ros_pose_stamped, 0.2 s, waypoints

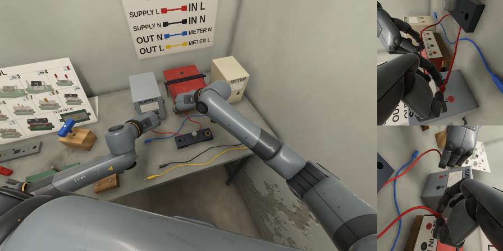R 573 134 112, 53 20 -83, -29 95 4, 0, tips 17 33 108, 25 55 109, 6 45 62, -14 43 55. L 481 269 99, 59 49 -64, -64 77 0, 0, tips 16 -35 108, 25 -56 109, 6 -45 63, -14 -43 56. Base. Head 12 55. Camera 121 15 635, 56 12 -82, 21 -98 0
right_pose: {position: {x: 0.5733, y: 0.1336, z: 0.1119}, orientation: {x: -0.136, y: 0.946, z: 0.063, w: 0.288}}
right_gripper: {position: 0.0001}
right_thumb: {thumb_x: 0.0169, thumb_y: 0.0334, thumb_z: 0.1080}
right_index: {index_x: 0.0246, index_y: 0.0551, index_z: 0.1094}
right_middle: {middle_x: 0.0056, middle_y: 0.0451, middle_z: 0.0622}
right_ring: {ring_x: -0.0136, ring_y: 0.0435, ring_z: 0.0554}
left_pose: {position: {x: 0.4805, y: 0.2694, z: 0.0993}, orientation: {x: -0.310, y: 0.852, z: 0.142, w: 0.397}}
left_gripper: {position: 0.0000}
left_thumb: {thumb_x: 0.0160, thumb_y: -0.0348, thumb_z: 0.1080}
left_index: {index_x: 0.0248, index_y: -0.0562, index_z: 0.1091}
left_middle: {middle_x: 0.0056, middle_y: -0.0453, middle_z: 0.0632}
left_ring: {ring_x: -0.0136, ring_y: -0.0434, ring_z: 0.0560}
base: {forward: 0.0000, left: 0.0000, turn_left: 0.000}
head: {pan: 0.207, tilt: 0.956}

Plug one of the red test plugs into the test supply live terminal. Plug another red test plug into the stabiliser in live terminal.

right_pose: {position: {x: 0.5734, y: 0.1335, z: 0.1121}, orientation: {x: -0.135, y: 0.946, z: 0.064, w: 0.288}}
right_gripper: {position: 0.0000}
right_thumb: {thumb_x: 0.0201, thumb_y: 0.0438, thumb_z: 0.1027}
right_index: {index_x: 0.0236, index_y: 0.0441, index_z: 0.1015}
right_middle: {middle_x: 0.0056, middle_y: 0.0451, middle_z: 0.0631}
right_ring: {ring_x: -0.0136, ring_y: 0.0435, ring_z: 0.0563}
left_pose: {position: {x: 0.4805, y: 0.2694, z: 0.0993}, orientation: {x: -0.311, y: 0.852, z: 0.141, w: 0.397}}
left_thumb: {thumb_x: 0.0189, thumb_y: -0.0451, thumb_z: 0.1028}
left_index: {index_x: 0.0238, index_y: -0.0462, index_z: 0.1031}
left_middle: {middle_x: 0.0056, middle_y: -0.0453, middle_z: 0.0625}
left_ring: {ring_x: -0.0136, ring_y: -0.0434, ring_z: 0.0552}
base: {forward: -0.0002, left: 0.0000, turn_left: 0.000}
head: {pan: 0.206, tilt: 0.955}
